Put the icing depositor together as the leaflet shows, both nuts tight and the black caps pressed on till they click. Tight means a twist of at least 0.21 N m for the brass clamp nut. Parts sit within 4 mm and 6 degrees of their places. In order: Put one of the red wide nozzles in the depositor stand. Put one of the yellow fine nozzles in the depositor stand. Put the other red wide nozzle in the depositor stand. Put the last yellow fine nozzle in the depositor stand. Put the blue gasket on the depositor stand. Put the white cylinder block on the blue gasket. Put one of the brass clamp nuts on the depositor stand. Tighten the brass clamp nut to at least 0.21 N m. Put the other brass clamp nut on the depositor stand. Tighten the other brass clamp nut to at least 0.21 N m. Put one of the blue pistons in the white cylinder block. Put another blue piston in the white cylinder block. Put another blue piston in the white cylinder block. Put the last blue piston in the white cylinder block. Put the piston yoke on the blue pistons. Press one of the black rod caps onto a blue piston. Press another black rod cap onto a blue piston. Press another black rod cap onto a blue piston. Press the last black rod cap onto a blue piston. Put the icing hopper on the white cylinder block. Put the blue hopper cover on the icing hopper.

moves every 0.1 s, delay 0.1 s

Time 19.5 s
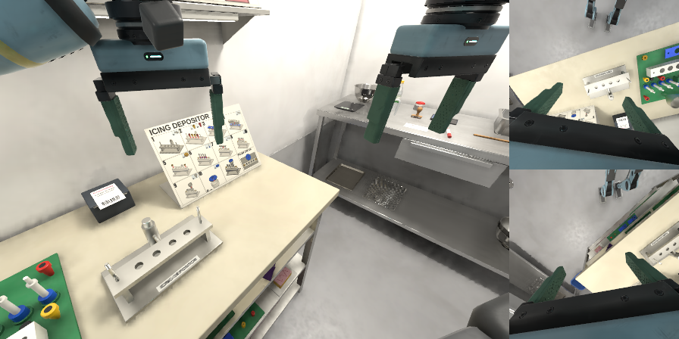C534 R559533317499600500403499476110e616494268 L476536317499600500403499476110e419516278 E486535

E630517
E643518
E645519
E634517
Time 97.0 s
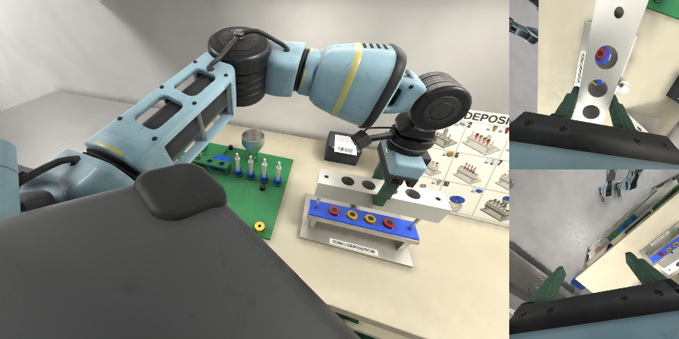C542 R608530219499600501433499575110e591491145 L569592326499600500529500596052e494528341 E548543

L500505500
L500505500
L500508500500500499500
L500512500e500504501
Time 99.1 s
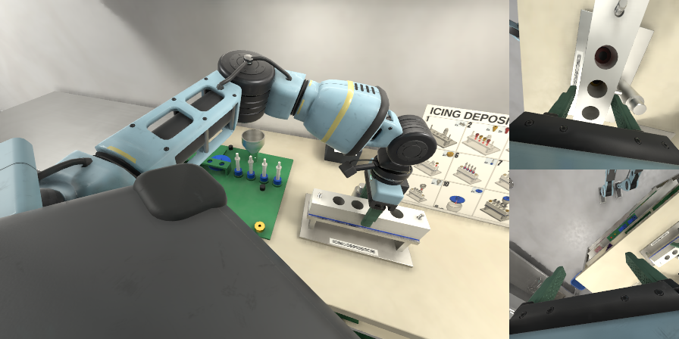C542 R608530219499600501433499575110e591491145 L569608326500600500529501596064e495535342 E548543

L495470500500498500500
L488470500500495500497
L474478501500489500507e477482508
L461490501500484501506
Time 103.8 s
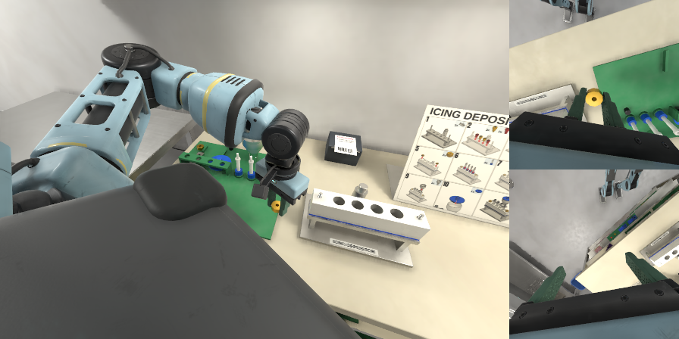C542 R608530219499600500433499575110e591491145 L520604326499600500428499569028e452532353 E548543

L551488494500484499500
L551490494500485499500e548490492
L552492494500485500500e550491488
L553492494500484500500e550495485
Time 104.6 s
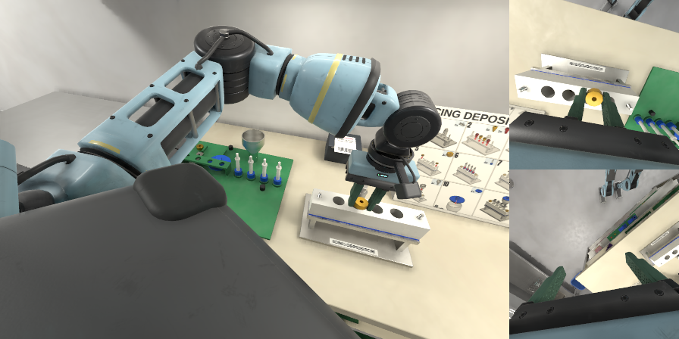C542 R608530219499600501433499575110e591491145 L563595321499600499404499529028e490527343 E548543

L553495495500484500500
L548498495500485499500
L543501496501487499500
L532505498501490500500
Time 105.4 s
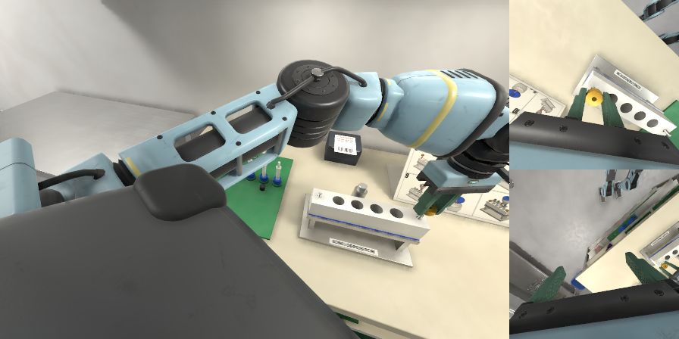C542 R608530218499600501433499575110e590491145 L596596317499600499400499494028e519534321 E548543

hold
L499504500501500500500
L499507500
L499508501501500501500
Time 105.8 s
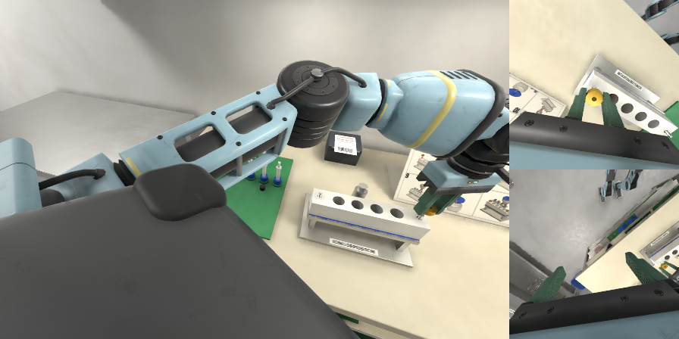C542 R608530219499600501433499575110e591491145 L596596317500600500400500494028e519535321 E548543

L499507501
L500508500
L500509500
L500506500
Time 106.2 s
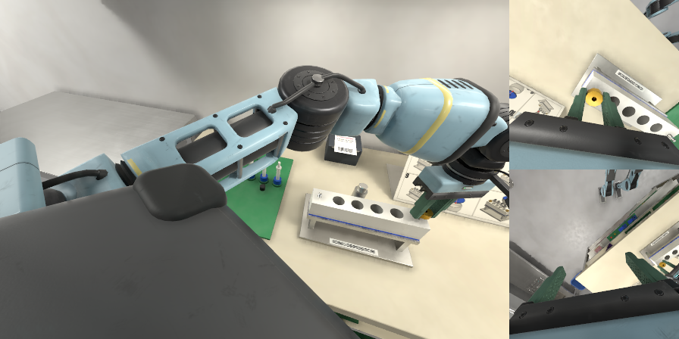C542 R608530218499600501433499575110e591491145 L596600317499600500400499494028e519537321 E548543

hold
hold
L500501501500516500500
L500501501500533500500e499500501
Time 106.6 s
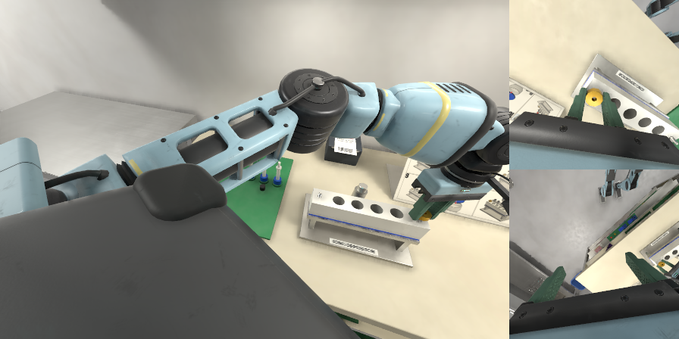C542 R608530219499600501433499575110e591491145 L596601317499600500400499498028e519537321 E548543

L500501501500542500500
L500501501500547500500
L499501501499549500500e499502501
L499501501499550500500
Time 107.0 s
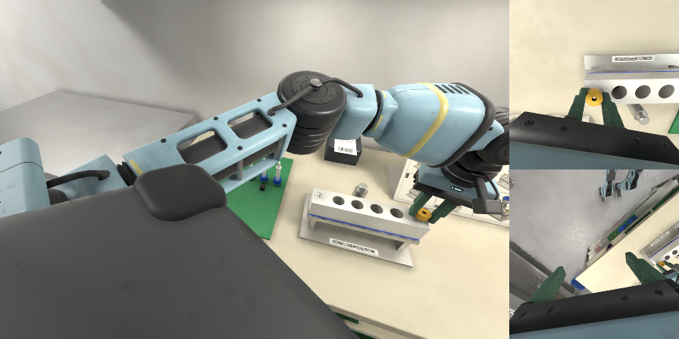C542 R608530218499600501433499575110e591491145 L596601317499600501420499560028e519538322 E548543

L499501501500550500500
L499501501500550500500
L499501501499550501500e500501500
L499501501499549501500
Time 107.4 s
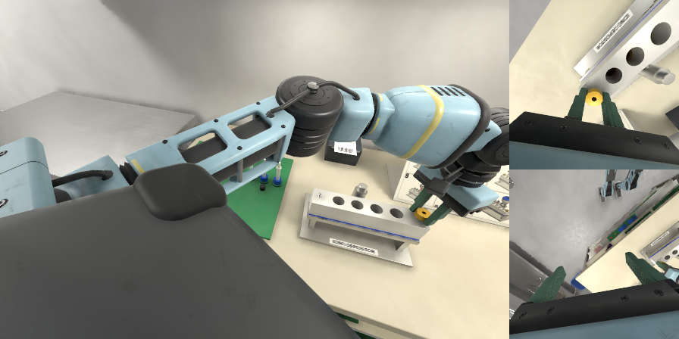C542 R608530219499600501433499575110e591491145 L596601317500600501484499599028e519540322 E548543

L499501501500549500500
L499501501500549500500
L499501501499550501500e500501500
L499501501500550501500
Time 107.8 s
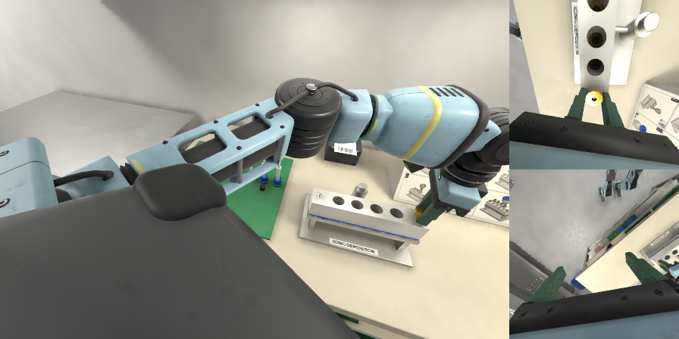C542 R608530219499600501433499575110e591491145 L596601317500600501556500583028e519540322 E548543

L499501501500550501500
L499501501500550501500
L499501501500550501500e500500499
L499501501500549501500
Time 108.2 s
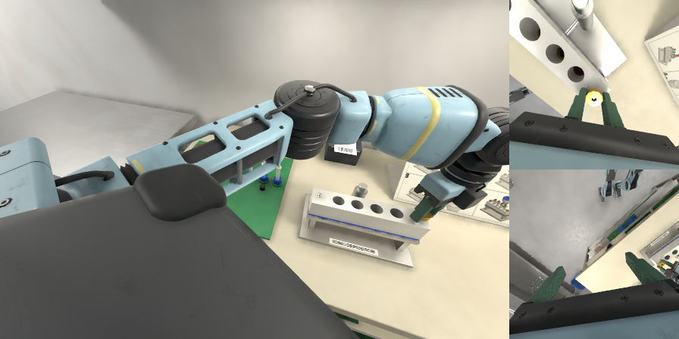C542 R608530218499600501433499575110e590491145 L596601317500600501598500521028e519541322 E548543

L499501501500550501500
L499501501500550501500
L499501501500550501500e500500499
L499501501500550501500
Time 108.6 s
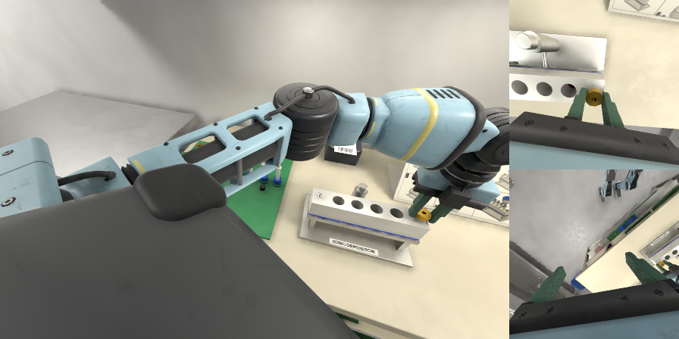C542 R608530218499600501433499575110e591491145 L596601317500600500585500448028e518542323 E548543

L499501501500549501500
L499501502500547501500
L499501502500537501500e501499499
L499501501500524501500
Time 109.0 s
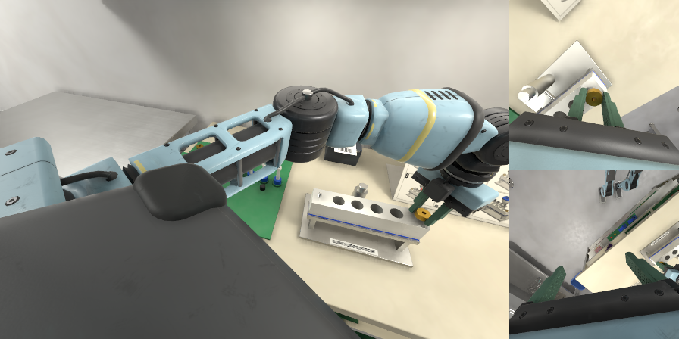C542 R608530219499600501433499575110e591491145 L596601317500600500529500404028e518543323 E548543

L499501501500512501500
hold
hold
L499501502500500501515
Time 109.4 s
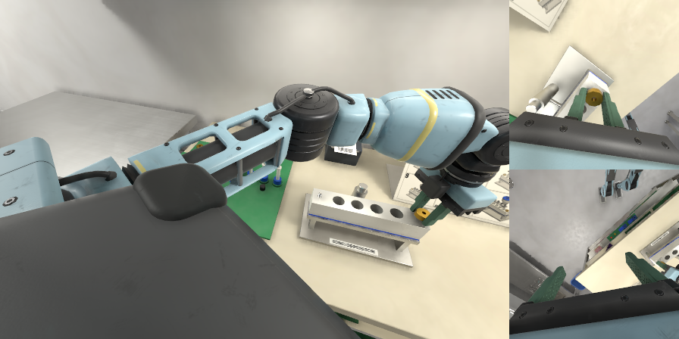C542 R608530219499600501433499575110e591491145 L596601317500600500514500401028e519543323 E548543

L499501502500500501512
hold
hold
L500499499500497500500
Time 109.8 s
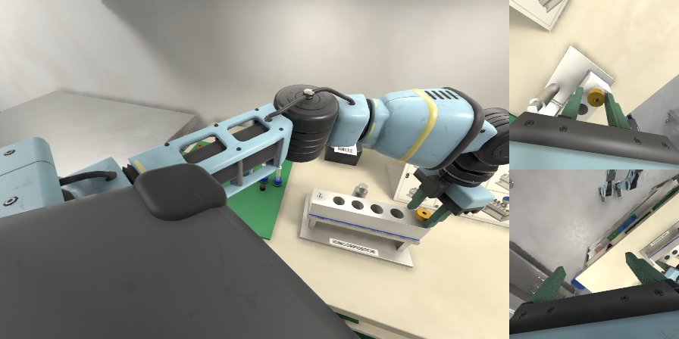C542 R608530219499600501433499575110e591491145 L596601318499600500514500401040e519543322 E548543

L500500499500483500500
L500500500501467500500
L500500500501457500500
L500500500500451500500e500496500
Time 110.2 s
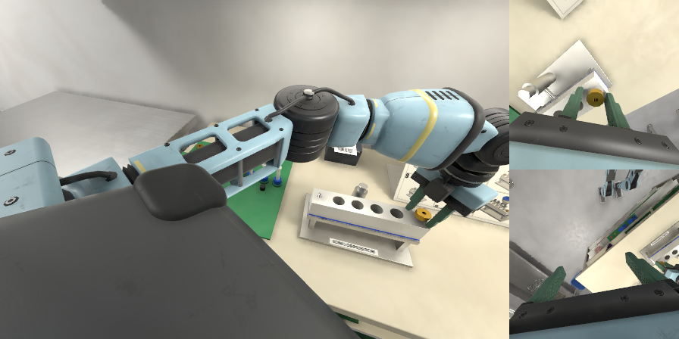C542 R608530219499600501433499575110e591491145 L596601318499600501554501416040e519543323 E548543

L500501500500448500500
L500500500501448500500
L500500499500449500500
L500500500500448500500e500497499
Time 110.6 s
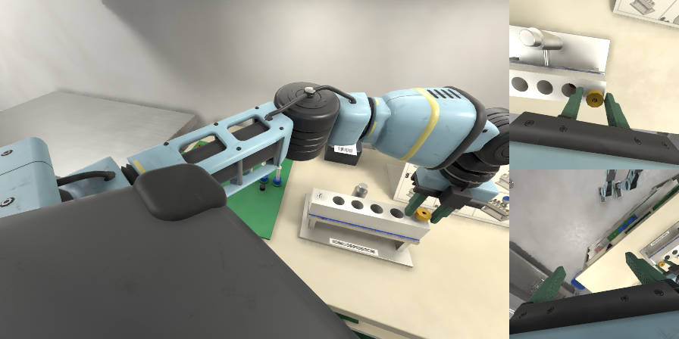C542 R608530218499600501433499575110e590491145 L596601317499600500598501480040e519542322 E548543

L500500500501448500500
L500500500501448500500
L500501500500448500500e500498500
L500500500500448500500
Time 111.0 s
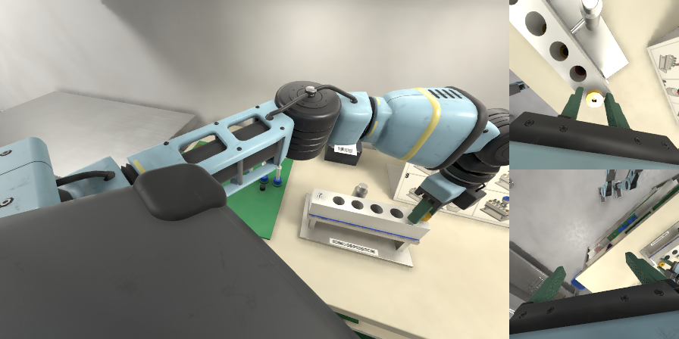C542 R608530218499600501433499575110e591491145 L595601317499600500582501557040e519541322 E548543

L500499500500448500500
L500500500500448500500e500496499
L500500500501448500500
L500500500501448500500
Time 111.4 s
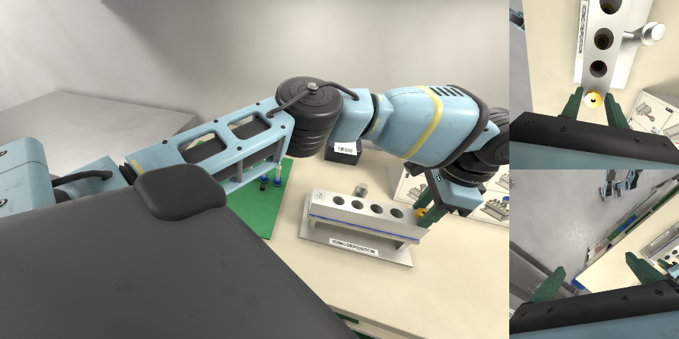C542 R608530218499600501433499575110e591491145 L596601317499600500526500596040e519540322 E548543

L500501500500448500500
L500500500500448500500e500496499
L500500500500448500500
L500500500501448500500
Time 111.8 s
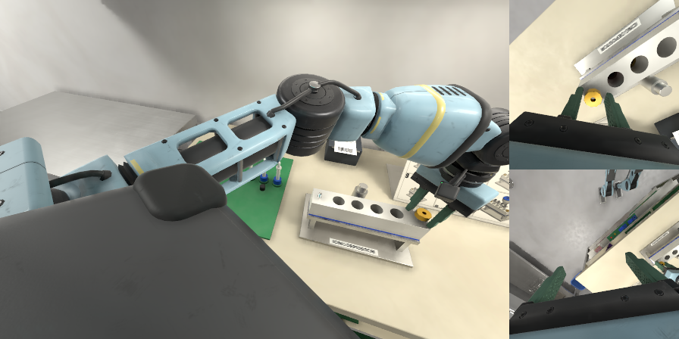C542 R608530218499600501433499575110e591491145 L596601317499600500441499581040e519539322 E548543

L500500500501448500500e500496499
L500499500500448499500
L500500500500448499500
L500500500500448500500e501496498
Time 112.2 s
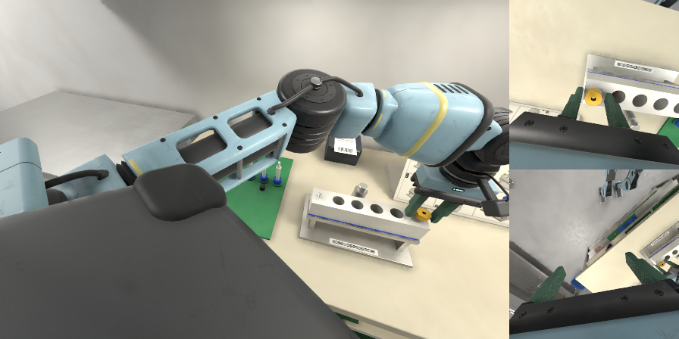C542 R608530218499600501433499575110e590491145 L595601317499600500403499524040e519537322 E548543

L500500500500447500500
L500500500500448500500
L500501500500448500500e501496498
L500500500501450500500
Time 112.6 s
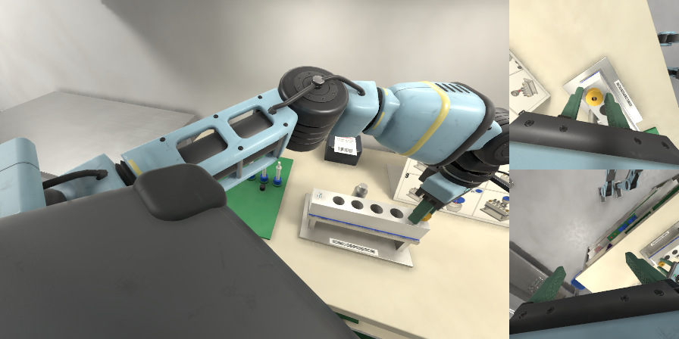C542 R608530219499600501433499575110e591491145 L595601318499600500415499447040e519537321 E548543

L500499499501462500500
L500501499500475500500
L500500500500487500500
hold
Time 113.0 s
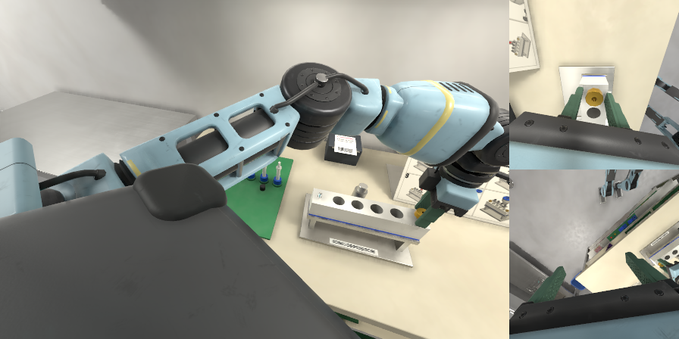C542 R608530219499600501433499575110e591491145 L596601318499600501452500412040e519535321 E548543

hold
L500500500500500500476
hold
hold
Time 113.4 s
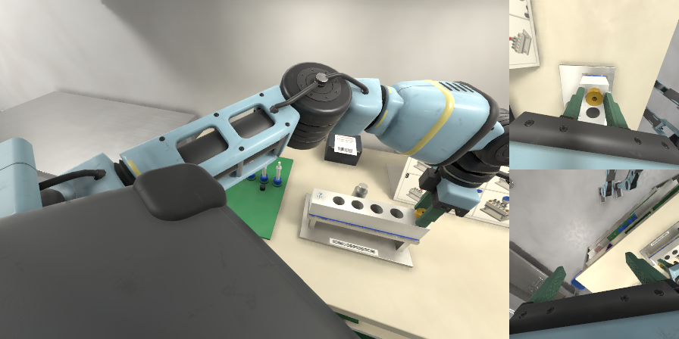C542 R608530219499600501433499575110e591491145 L596601317499600501454500411028e519535321 E548543

hold
L500500500500503500500
L500500500500517500500
L500500500499533500500
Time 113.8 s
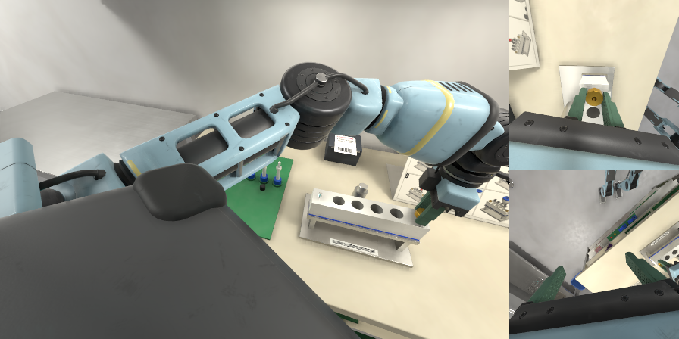C542 R608530219499600501433499575110e591491145 L596601317499600501444500417028e519536321 E548543

L500500500499543500500e500501500
L500500500499549500500
L500500500499552500500
L500500500499552500500
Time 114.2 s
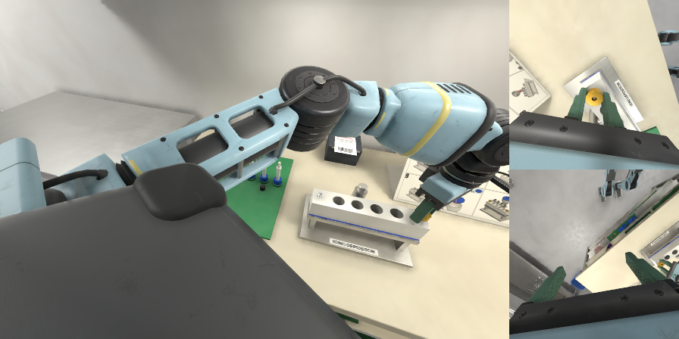C542 R608530219499600501433499575110e591491145 L596602318499600501406500466028e519536321 E548543

L499500500499552501500e500502501
L499500500499552501500
L499500500500552501500
L499500500500553501500e500502499
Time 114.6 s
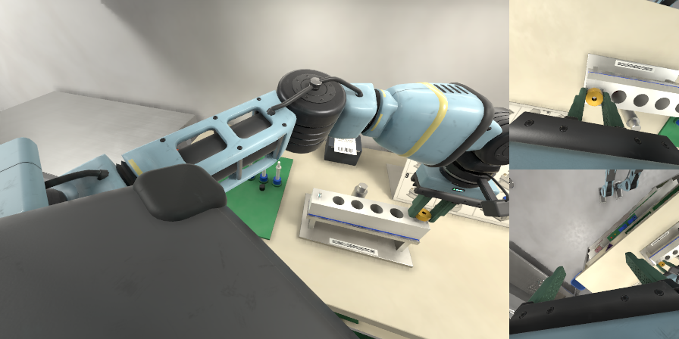C542 R607530218499600501433499575110e590491145 L596601317500600501410499544028e519538322 E548543

L498500500499552501500
L498500500500552501500
L498500500500553501500e500502500
L498500501500552501500
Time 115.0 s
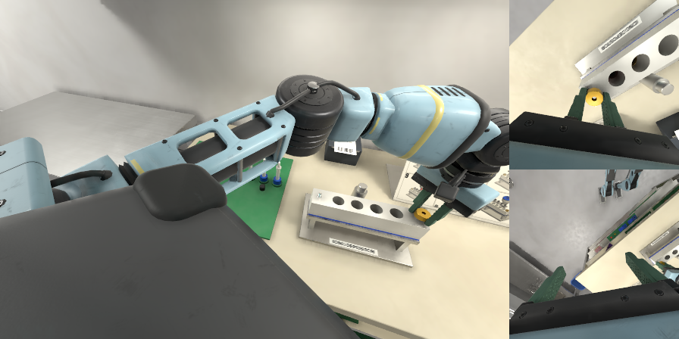C542 R608530219499600501433499575110e590491145 L596601317500600500469500595028e519539322 E548543

L498500501500552501500
L498500501500553501500e500502500
L498500501500552501500
L498501502500552501500
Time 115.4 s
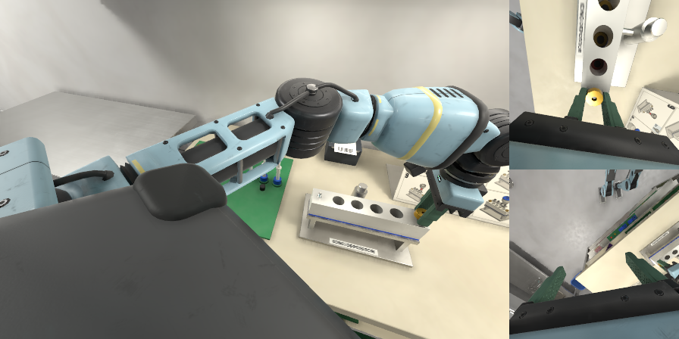C542 R608530219499600501433499575110e590491145 L596601317500600500547500588028e519541322 E548543

L498501502500552501500e500501500
L498501502500551501500
L498501502500552501500
L498501503500553501500e500501500
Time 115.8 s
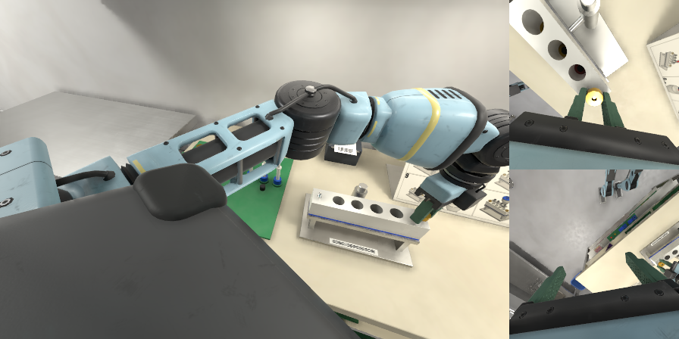C542 R608530219499600501433499575110e591491145 L596602317500600500596500527028e519541323 E548543

L499501503500552501500
L499501503500551501500
L499501503500552501500
L499501503500552501500e500499500
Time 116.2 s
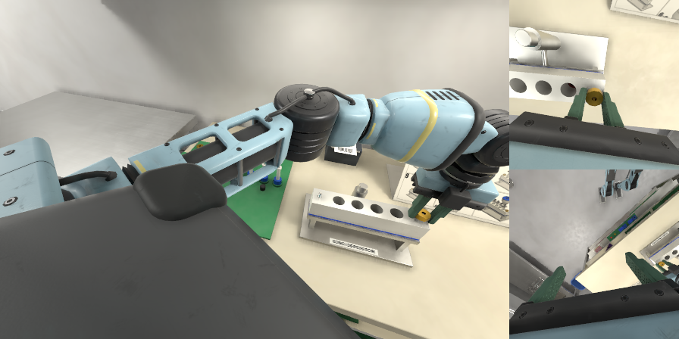C542 R608530219499600501433499575110e591491145 L596602317500600500587500450028e519543323 E548543

L500501503500553500500
L500501502500550500500
L500501502500538500500
L500501502500526500500
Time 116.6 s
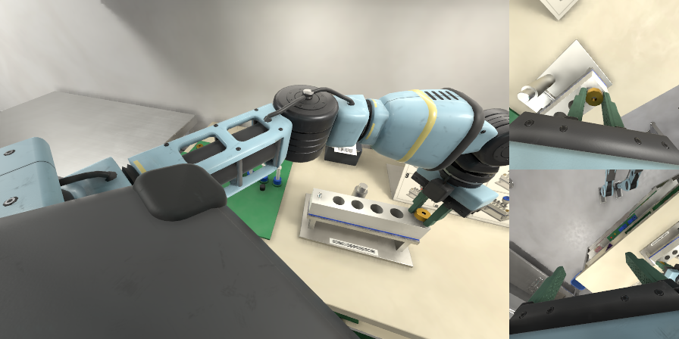C542 R608530218499600501433499575110e591491145 L596601317499600500528500404028e519543323 E548543

L500501502500513500500
hold
hold
L500501502500499500514
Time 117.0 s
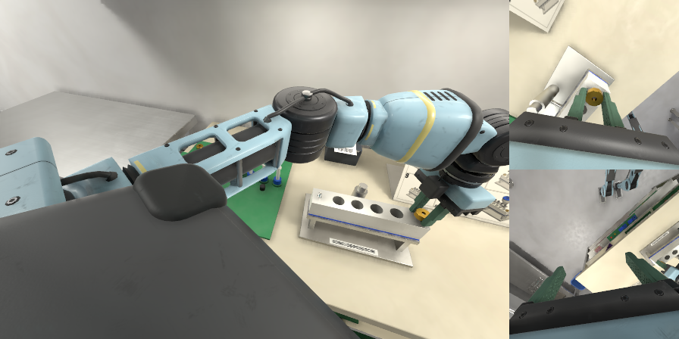C542 R608530218499600501433499575110e591491145 L595601317499600500510500401028e518544323 E548543

L500501502500499500512
hold
hold
L500499499500497500500
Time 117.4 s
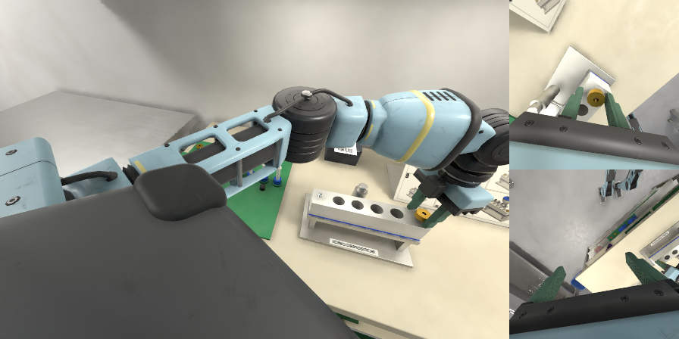C542 R608530218499600501433499575110e591491145 L595602318499600500511500401040e518544323 E548543

L500499499500483500500e501496499
L501500500501468500500
L500500500501457500500
L500501500500451500500e500498500
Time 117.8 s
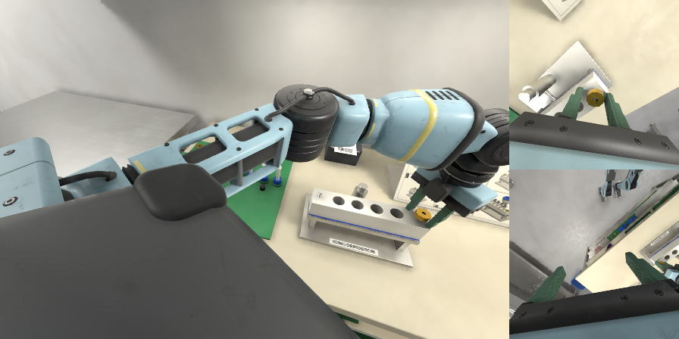C542 R608530219499600501433499575110e591491145 L596602317499600501552501415040e519543323 E548543

L500500500500449500500
L500499500500448500500
L500500500500447500500e500498499
L500501500500448500500
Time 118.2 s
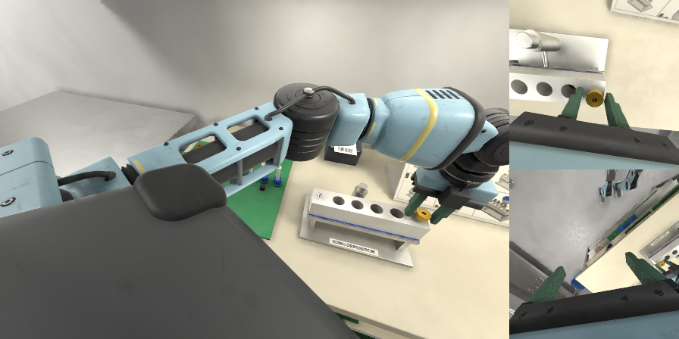C542 R608530219499600501433499575110e591491145 L596602318499600500597501477040e519542323 E548543

L500500500501448500500
L500501500501448500500e501497499
L500499500500448500500
L500499500500448500500
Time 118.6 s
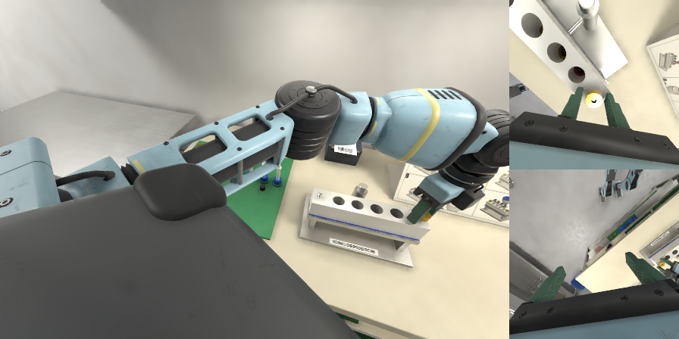C542 R608530219499600501433499575110e591491145 L596602318499600501589500545040e519541322 E548543

L500500500500448500500e500498500
L500500500500448500500
L500500500500448500500
L500500500500449500500e500496499
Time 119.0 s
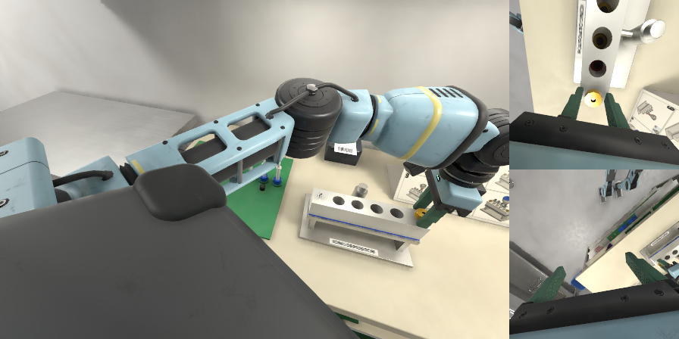C542 R608530218499600501433499575110e591491145 L596601317499600500529500596040e519540322 E548543

L499500500500449500500
L500499500501448500500
L500501500500448500500e501497499
L500501500500448500500
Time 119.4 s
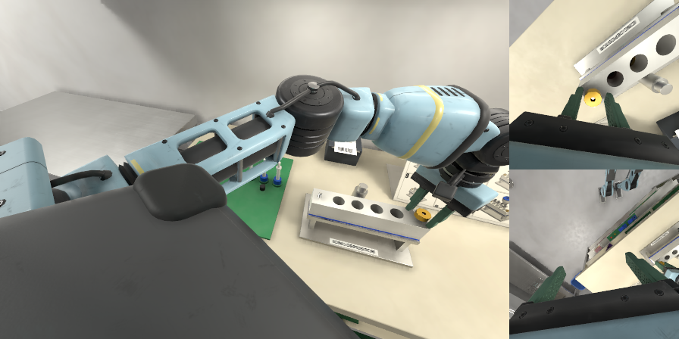C542 R608530218499600501433499575110e591491145 L596602317499600501452499588040e519539322 E548543

L500499500500448500500
L500500500500448500500e500496499
L500500500501448500500
L500500500501448500500
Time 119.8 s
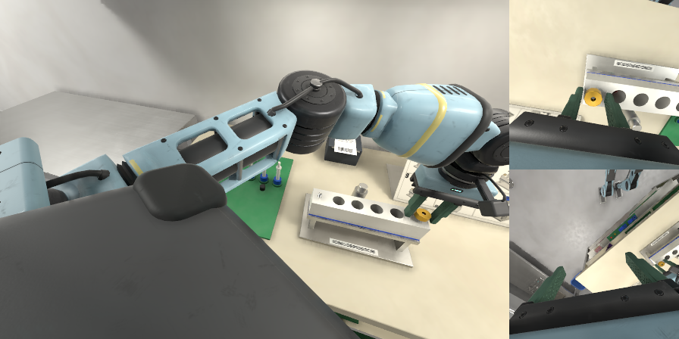C542 R608530218499600501433499575110e591491145 L596601318499600501401499517040e519537321 E548543

L500500499500448500500
L500500500500448500500e500495498
L500500500500449500500
L500500500501450500500
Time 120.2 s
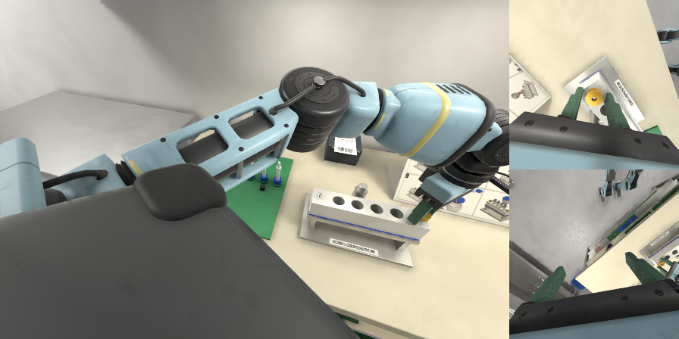C542 R608530219499600501433499575110e591491145 L596602318499600500419499441040e519536321 E548543

L500500500501461500500
L501499500500475499500
L500500500500488499500
L500500500500496500500
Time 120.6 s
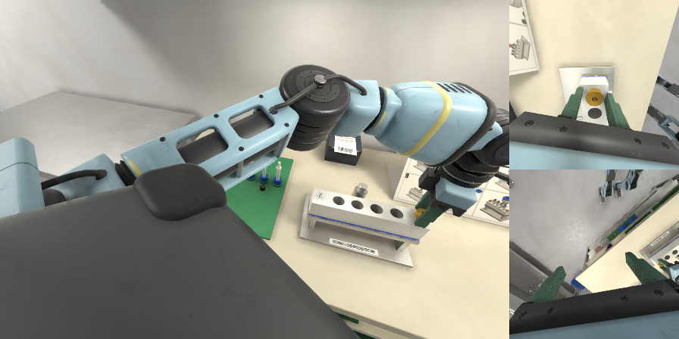C542 R608530219499600501433499575110e591491145 L596602318500600500449500414040e519536321 E548543

L500500500
L500500499500500500476
hold
hold
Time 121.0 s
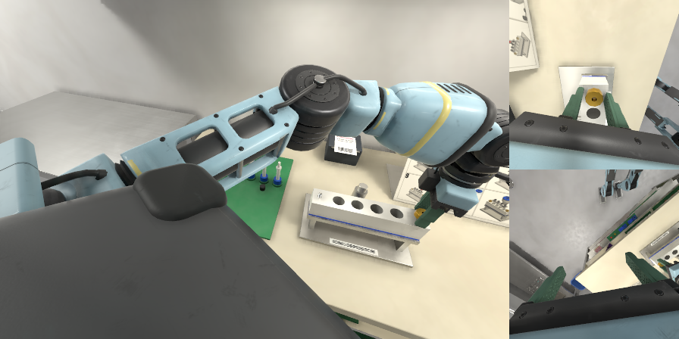C542 R608530219499600501433499575110e591491145 L596602317499600500451500413030e519536321 E548543

hold
L500500500500503500500
L500500500500517500500e501498499
L500500501500533500500
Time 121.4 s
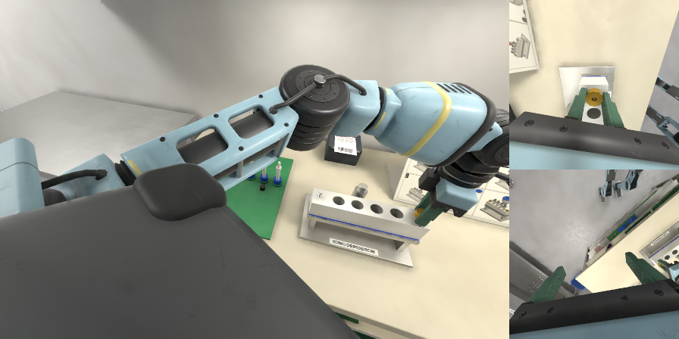C542 R608530219499600501433499575110e591491145 L596602317499600500442500419028e519536321 E548543

L500500500500544500500
L500500500500549500500
L500500500499551500500e500502500
L499500500499552501500
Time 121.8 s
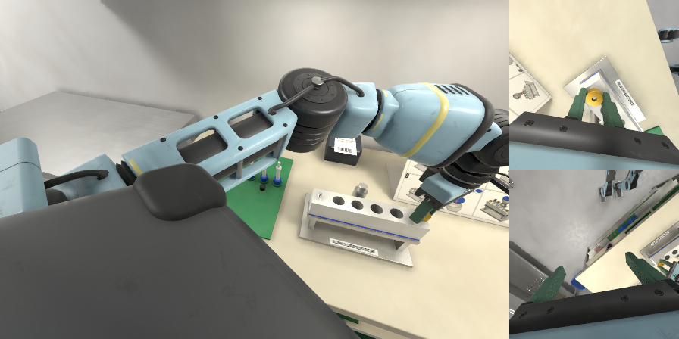C542 R608530219499600501433499575110e591491145 L596602317500600501405500468028e519537321 E548543

L499500500500552501500
L499500500500552501500
L499500500499552501500e500501500
L499500500499552501500
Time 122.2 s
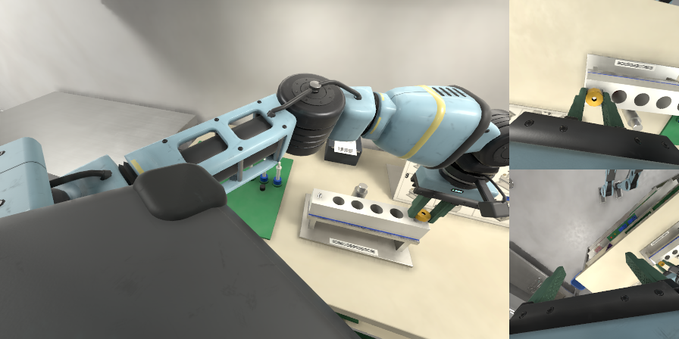C542 R608530219499600501433499575110e591491145 L596602317500600501411500546028e519539322 E548543

L499500500500552501500
L498500501500552501500
L498500501500552501500e500501500
L498500501500552501500
